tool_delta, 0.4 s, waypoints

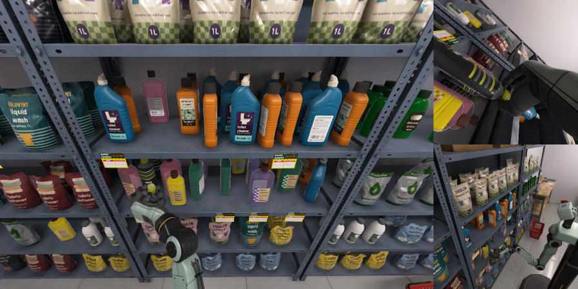R -251 497 475, -14 -4 99, -99 0 -14, 25, tips 20 34 148, 31 80 150, 8 77 149, -14 52 67. Base. Head 0 31. Camera 1512, 0 52 85, 100 0 0

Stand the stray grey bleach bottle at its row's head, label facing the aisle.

R500557546457500502485t501525492i498485496m500490496r500500500
